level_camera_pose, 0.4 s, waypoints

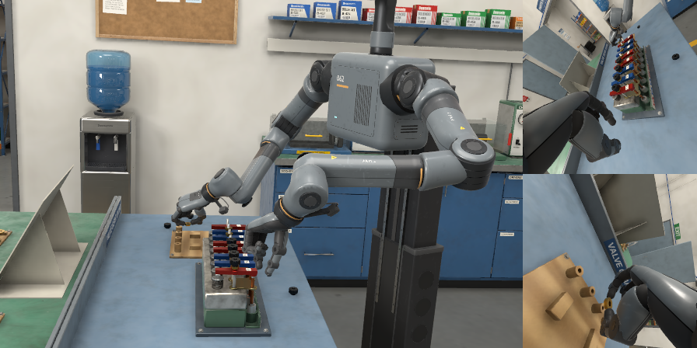R -210 641 1949, -13 86 49, -99 -8 -13, 8, tips 17 29 108, 25 62 109, 6 44 68, -13 42 60. L 30 502 1264, -13 98 -11, 66 0 -75, 13, tips 16 -26 123, 25 -67 125, 6 -43 74, -13 -40 67. Base. Camera 719, 1 23 97, 100 -5 0
R447660737487586549401492487008t500500500i500500500m500500500r500500500 L507626566487598489566500425013t500500500i500500500m500500500r500500500 B500500500

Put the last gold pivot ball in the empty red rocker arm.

R467641708480586547404494472004t501503499i500498500 L507626566487598489566500425012
